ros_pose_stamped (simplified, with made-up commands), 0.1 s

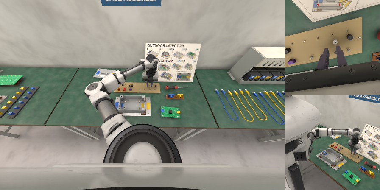R 749 -56 47, 0 0 -100, -2 -100 0, 21. Base. Head 0 55. Camera 242 0 630, 57 0 -82, 0 -100 0
pose: {position: {x: 0.7485, y: -0.0562, z: 0.0469}, orientation: {x: -1.000, y: 0.011, z: 0.002, w: 0.002}}
gripper: {position: 0.0206}
base: {forward: 0.0000, left: 0.0000, turn_left: 0.000}
head: {pan: 0.001, tilt: 0.960}

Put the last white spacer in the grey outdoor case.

pose: {position: {x: 0.7625, y: -0.0692, z: 0.0389}, orientation: {x: -1.000, y: 0.011, z: -0.001, w: 0.000}}
base: {forward: 0.0000, left: -0.0001, turn_left: 0.000}
head: {pan: -0.001, tilt: 0.959}
